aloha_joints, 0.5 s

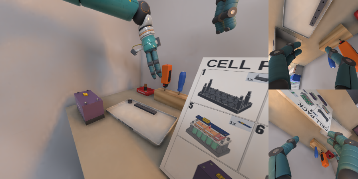R joints 124 39 -88 73 118 -93 -59, 499 -31 332, 0 0 -100, -47 88 0, 78, tips 0 -49 146, 12 47 147, -12 47 147. L joints 105 62 -93 79 -60 66 50, 570 180 201, 8 -33 -94, 96 29 -3, 66, tips 0 42 146, 12 -41 146, -12 -41 146. Torso joints 473. Base. Head 33 20. Camera 186 51 266, 79 51 -34, 54 -84 0
[1.828, 1.076, -1.621, 1.385, -1.040, 1.146, 0.877, 0.52, 0.000, 0.042, 0.146, 0.012, -0.041, 0.146, -0.012, -0.041, 0.146, 2.167, 0.686, -1.530, 1.278, 2.051, -1.615, -1.035, 0.62, 0.000, -0.049, 0.146, 0.012, 0.047, 0.147, -0.012, 0.047, 0.147, 0.473, 0.000, 0.000, 0.000, 0.576, 0.347]

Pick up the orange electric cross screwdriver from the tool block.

[1.890, 1.098, -1.752, 1.471, -1.273, 0.791, 1.652, 0.53, 0.000, 0.042, 0.146, 0.012, -0.041, 0.146, -0.012, -0.041, 0.146, 2.166, 0.686, -1.530, 1.277, 2.051, -1.615, -1.036, 0.63, 0.000, -0.049, 0.146, 0.012, 0.048, 0.147, -0.012, 0.048, 0.146, 0.473, 0.000, 0.000, 0.000, 0.574, 0.347]
